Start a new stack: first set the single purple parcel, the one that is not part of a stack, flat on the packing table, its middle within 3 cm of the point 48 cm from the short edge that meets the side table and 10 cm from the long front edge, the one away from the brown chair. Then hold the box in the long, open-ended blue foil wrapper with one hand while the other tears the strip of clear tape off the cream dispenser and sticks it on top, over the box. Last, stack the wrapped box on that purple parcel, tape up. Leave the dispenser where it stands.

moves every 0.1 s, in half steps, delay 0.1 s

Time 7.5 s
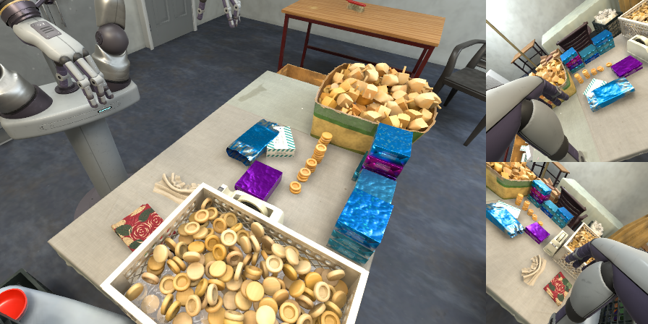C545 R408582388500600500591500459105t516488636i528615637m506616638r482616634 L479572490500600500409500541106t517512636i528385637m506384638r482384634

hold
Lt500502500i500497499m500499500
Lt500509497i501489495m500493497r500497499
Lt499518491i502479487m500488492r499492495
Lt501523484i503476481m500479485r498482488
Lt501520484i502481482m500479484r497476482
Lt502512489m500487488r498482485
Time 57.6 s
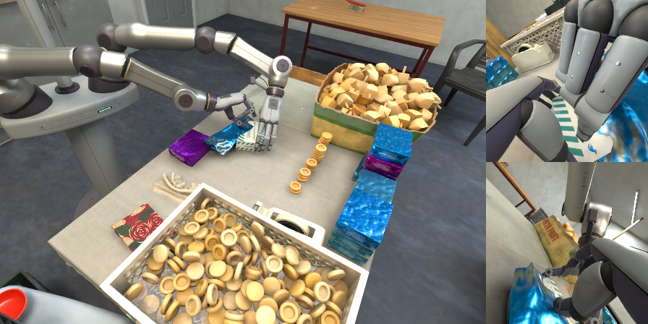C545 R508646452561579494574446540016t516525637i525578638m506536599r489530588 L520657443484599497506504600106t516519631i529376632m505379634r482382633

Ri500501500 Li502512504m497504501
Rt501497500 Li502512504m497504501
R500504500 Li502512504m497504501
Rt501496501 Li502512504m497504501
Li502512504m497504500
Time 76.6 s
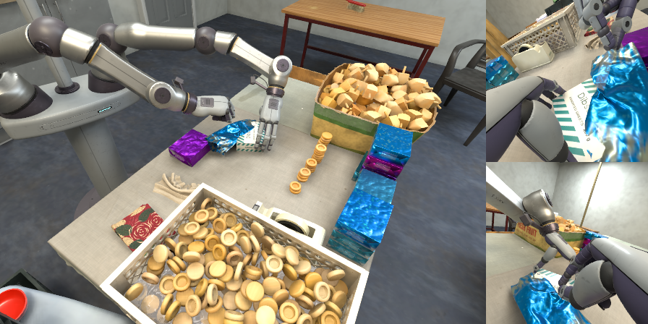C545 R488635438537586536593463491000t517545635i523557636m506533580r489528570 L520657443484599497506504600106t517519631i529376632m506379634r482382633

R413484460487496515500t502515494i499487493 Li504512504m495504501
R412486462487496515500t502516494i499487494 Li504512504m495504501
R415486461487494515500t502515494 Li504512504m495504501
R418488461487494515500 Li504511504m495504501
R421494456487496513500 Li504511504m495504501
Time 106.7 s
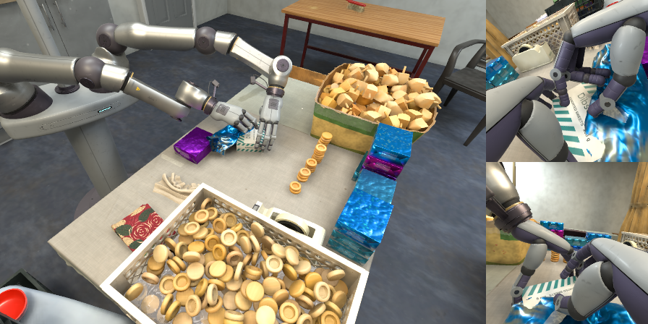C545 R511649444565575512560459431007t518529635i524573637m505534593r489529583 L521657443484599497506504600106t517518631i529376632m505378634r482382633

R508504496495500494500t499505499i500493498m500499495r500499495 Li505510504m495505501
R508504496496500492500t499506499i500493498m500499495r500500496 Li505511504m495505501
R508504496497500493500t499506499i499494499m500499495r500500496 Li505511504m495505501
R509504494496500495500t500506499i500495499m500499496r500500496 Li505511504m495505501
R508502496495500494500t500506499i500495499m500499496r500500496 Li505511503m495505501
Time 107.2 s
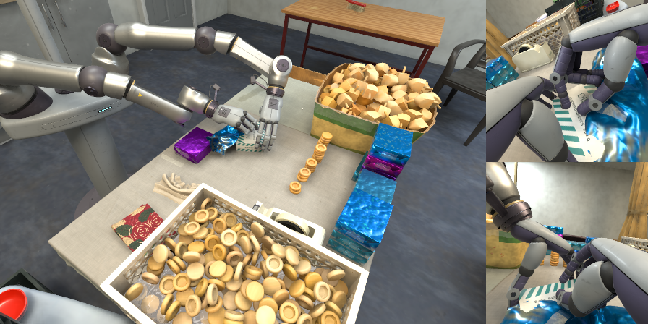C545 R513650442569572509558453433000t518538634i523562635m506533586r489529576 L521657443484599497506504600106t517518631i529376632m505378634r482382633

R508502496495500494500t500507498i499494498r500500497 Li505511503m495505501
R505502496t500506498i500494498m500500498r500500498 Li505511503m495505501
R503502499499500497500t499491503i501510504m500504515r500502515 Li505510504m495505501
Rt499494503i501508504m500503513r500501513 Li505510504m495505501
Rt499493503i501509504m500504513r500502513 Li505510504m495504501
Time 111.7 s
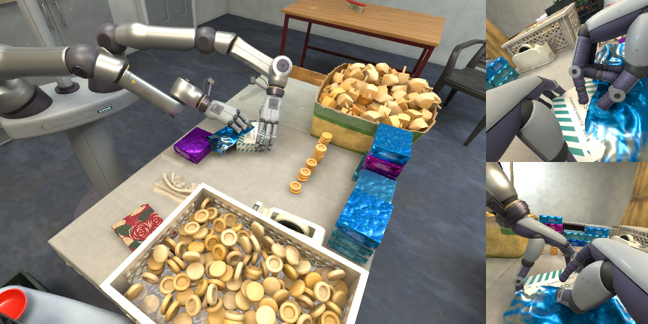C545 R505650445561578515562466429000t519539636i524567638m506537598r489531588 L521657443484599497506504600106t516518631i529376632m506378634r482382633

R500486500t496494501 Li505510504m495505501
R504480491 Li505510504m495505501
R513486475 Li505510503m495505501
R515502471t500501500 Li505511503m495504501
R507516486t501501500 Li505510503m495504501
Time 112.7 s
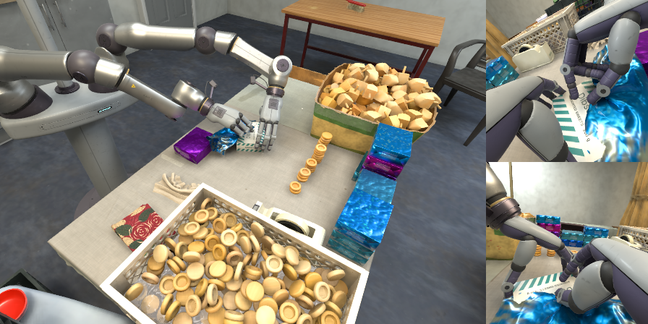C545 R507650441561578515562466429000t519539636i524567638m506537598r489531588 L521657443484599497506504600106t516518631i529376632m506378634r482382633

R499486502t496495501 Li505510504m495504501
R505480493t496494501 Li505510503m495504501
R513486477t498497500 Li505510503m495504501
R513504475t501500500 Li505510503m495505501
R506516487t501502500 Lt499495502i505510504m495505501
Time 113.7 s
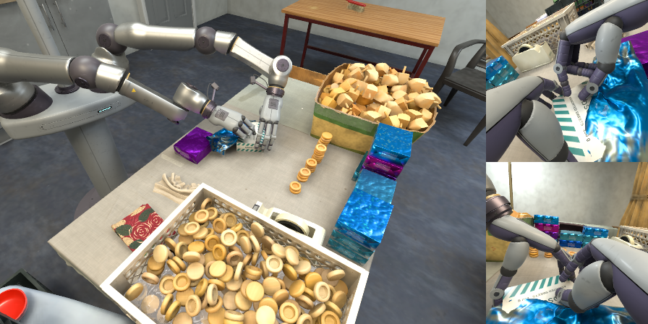C545 R509650437561578515562466429000t519539636i524567638m506537598r489531588 L521657443484599497506504600106t517519632i529376632m505378634r482382633

Rt496494501 Li505510504m495505501
Rt495494501 Li505510504m495505501
Rt495493502 Li505510504m495505501
Rt494492502 Li505510503m495504501
R497502501 Li505510503m495504501
R497488501498500499500t494492501 Li505510503m495505501
R499484497498500496500t494492501 Li505510504m495505501
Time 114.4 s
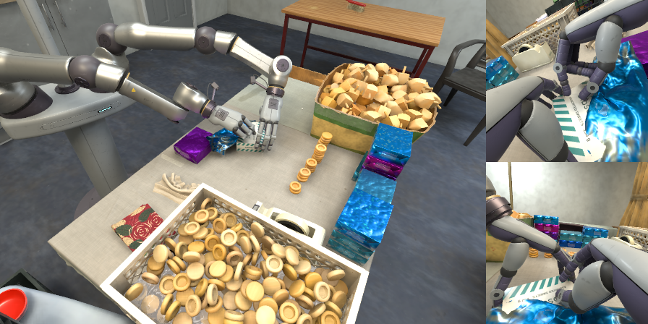C545 R509649437561578515562465429000t517536637i524567638m506537598r489531588 L521657443484599497506504600106t517519632i529376632m506378634r482382633

R504490488495500494500 Li505510504m495505501
R505506486t502502500 Lt500495501i505510504m495505501
R503520492t504504499 Li505510504m495504501
R501522498498500499500t504505499 Li505510503m495504501
Li505511503m495505501
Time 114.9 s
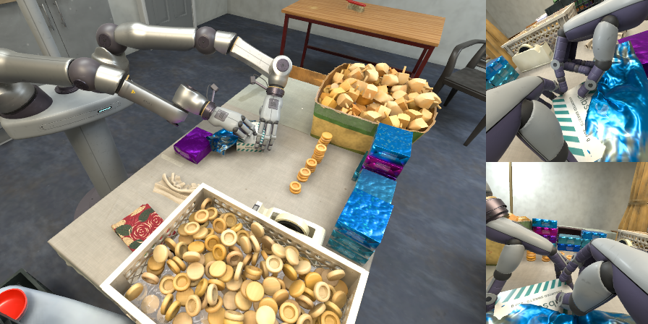C545 R509649434564576513560461430001t516535636i524567638m505537598r489531588 L521657443484599497506504600106t516518631i529376632m505378634r482382633

R501506503 Li505511503m495505500
R502490501t500500501 Li505510503m495505500
R498484511502500501500 Lt501495501i505510504m495505501
R490490525505500506500 Li505510504m495504501
R489506526507500507500 Li505510504m495504501
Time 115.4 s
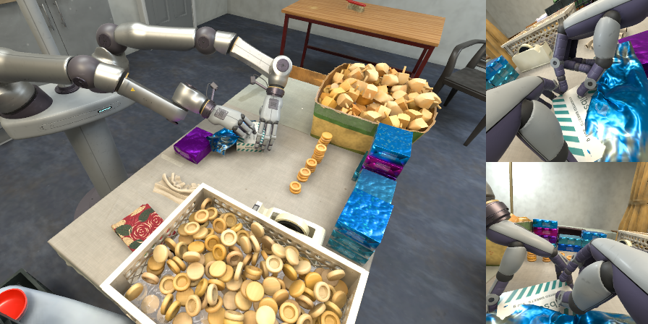C545 R509647436563577514561463430000t517536637i524567638m506537598r489531588 L521657443484599497506504600106t517518631i529376632m506378634r482382633

R495522514 Li505511503m495505501
R499522502 Li505511503m495505501
R500514500t499498500 Li505510503m495505501
R500502500t497496500 Li505510504m495505501
R499486502t496495501 Li505510504m495505501
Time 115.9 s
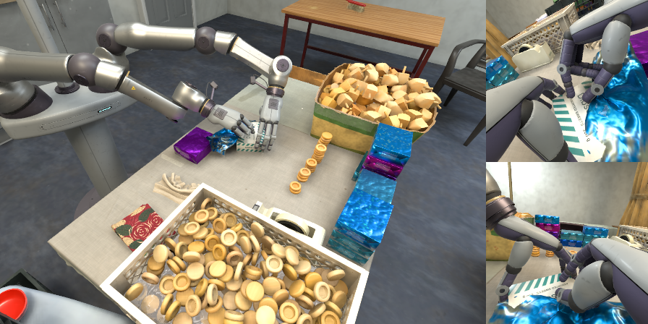C545 R508650439561578516562466429000t519539636i524567638m506537598r489531588 L521657443484599497506504600106t517519631i529376632m506379634r482382633

R494482508t496495501 Li505510504m495504501
R489490524501500503500 Li505510503m495504501
R487506525t500501500 Li505510503m495504501
R493520514t501501500 Li505510503m495505500
R499522502 Li505510503m495505500
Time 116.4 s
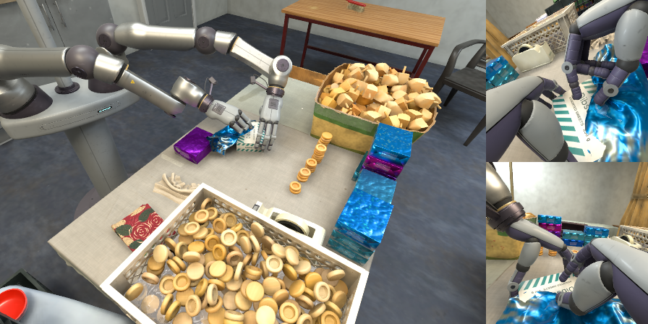C545 R505649443560579516562467429001t516535637i524567638m506537598r489531588 L521657443484599497506504600106t517518631i529376632m505378634r482382633

Li505510504m495505501
R500504500 Li505510504m495504501
R500488500t497496501 Li505510504m495504501
R496482509501500503500t497495501 Li505510503m495504501
R489490524504500505500t498498500 Li505510503m495505501
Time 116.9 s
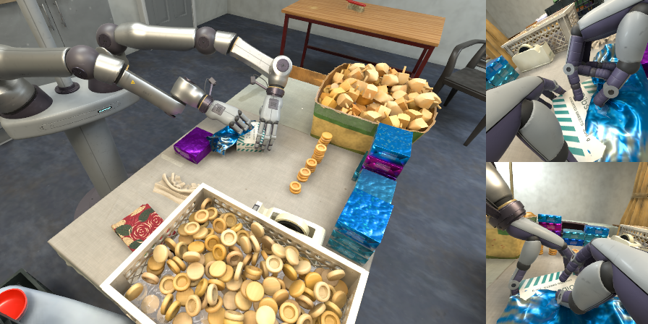C545 R505648443559579516562467429000t517536637i524567638m506537598r489531588 L521657443484599497506504600106t517518631i529376632m506378634r482382633

R487506525504500505500t499500500 Li505510503m495505501
R493520514t500501500 Li505510504m495505501
R498522503 Li505510504m495504501
R500516500 Li505510504m495505501
R500504500 Li505510503m495505501
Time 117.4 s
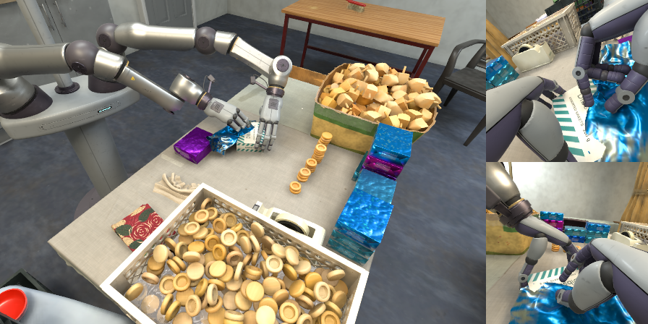C545 R503650447558580517563470428000t519538636i524567638m506537598r489531588 L521657443484599497506504600106t517518631i529376632m505378634r482382633

R500488500t497496501 Li505511503m495505501
R496484509502500501500t497495501 Li505510503m495504501
R489490524504500505500t498498500 Li505510504m495504501
R487506525504500505500t499500500 Li505510504m495504501
R494520513t500501500 Li505510504m495505501
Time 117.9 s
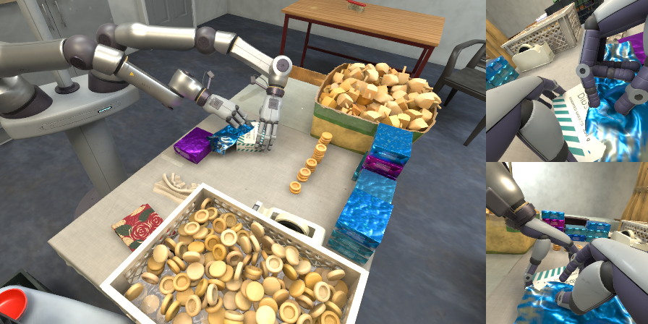C545 R502648451556581519564473428001t516534637i524567638m506537598r489531588 L520657443484599497506504600106t517518631i529376632m505378634r482382633

R499524502 Li505511503m495505500
Li505511503m495505500
R499504502 Li505510503m495504501
R499488502t497496500 Li505510503m495504501
R500482500t497495500 Li505510504m495504501
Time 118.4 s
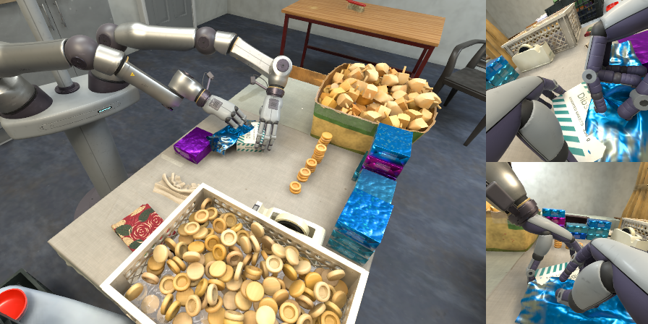C545 R501650452555581520564474427000t518538637i524567638m506537598r489531588 L521657443484599497506504600106t517518631i529376632m506379634r482382633

Rt498497500 Li505510504m495505501
R500496500t499500500 Li505510504m495505501
Rt500501500 Li505510504m495505501
Rt501501500 Li505510503m495504501
Li505510503m495504501
Li505510503m495504501
R494494501 Lt499495501i505510504m495505501
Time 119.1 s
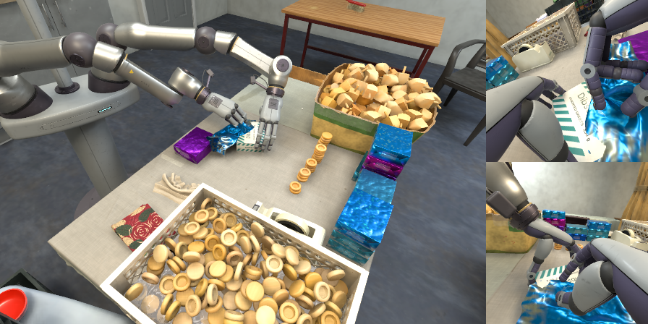C545 R501647452555581519564474428001t516535637i524567638m505537598r489531588 L521657443484599497506504600106t517518631i529376632m506379634r482382633

R487486505 Li505510504m495505501
R474480509498500503500 Li505510504m495505501
R460480512494500508500 Li505511503m495504501
R451488508489500516500 Li505511503m495504501
R446498504484502523500 Li505510503m495505501
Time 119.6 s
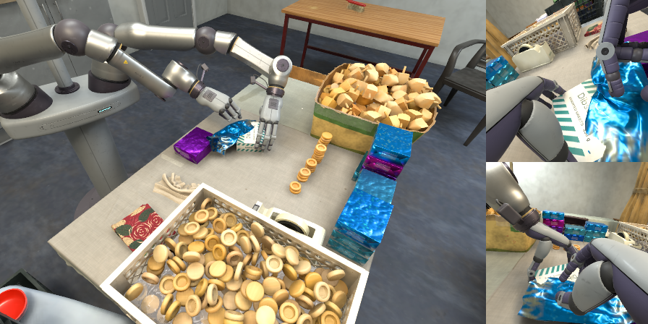C545 R494643454552584517565474428001t517535637i524567638m505537598r489531588 L520657443484599497506504600106t517518631i529376632m505379634r482382633

R444506500479504527500 Li505510504m495505501
R442508499478502529500 Li505510504m495505501
R442510499478502529500 Li505510504m495504501
R448514498479504527500 Li505510503m495504500
R459522496485502521500 Li505510503m495504500
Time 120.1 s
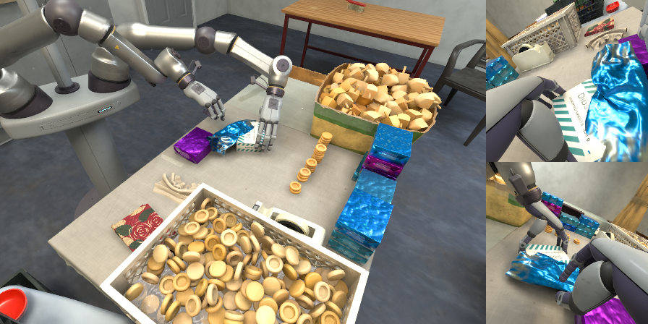C545 R478645453531595500569477431001t517535637i524567638m505537598r489531588 L521657443484599497506504600106t517518631i529376632m505378634r482382633

R472530491490502515500 Li505510503m495505500
R484534489 Li505510503m495505501
R491536492 Li505510503m495504501
R495528489 Li505510503m495504501
R499516494 Li505510504m495504501
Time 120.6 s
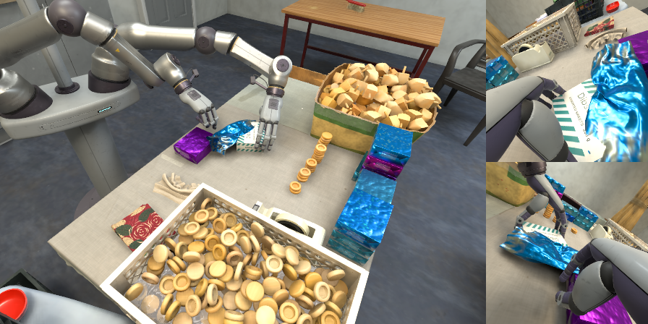C545 R472654450522597493570479432001t517535637i524567638m506537598r489531588 L521657443484599497506504600106t517518631i529376632m506379634r482382633

R499508497 Li505510504m495505501
Li505510504m495505501
Li505510503m495505501
Li505510503m495504501
R498500499 Li505510503m495504501
R496500492 Li505510504m495504501
R491502484 Li505510504m495505501
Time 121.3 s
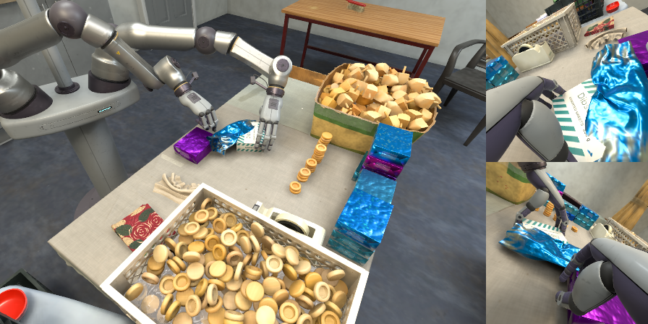C545 R472655450522597493570479432001t517535637i524567638m506537598r489531588 L521657443484599497506504600106t517518631i529376632m506378634r482382633

R489502480 Li505510504m495505501
R489500480 Li505510503m495505501
R490500483 Li505510503m495504501
R491500484 Li505510503m495504501
R492500487 Li505510504m495505501
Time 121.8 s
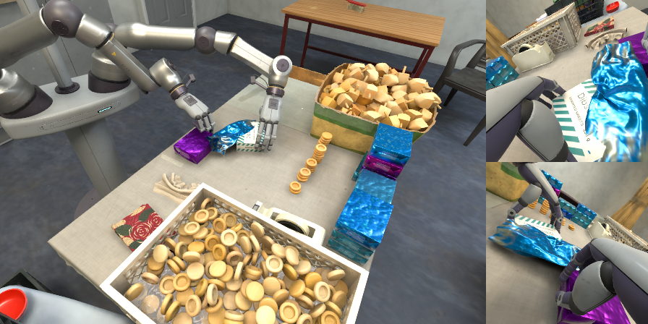C545 R469655445522597493570479432001t517535637i524567638m505537598r489531588 L521657443484599497506504600106t517518631i529376632m506379634r482382633

R494500488 Li505510504m495505501
R494500488 Li505510504m495505501
R494500488 Li505510503m495504500
Li505510503m495504500
Li505510503m495504501
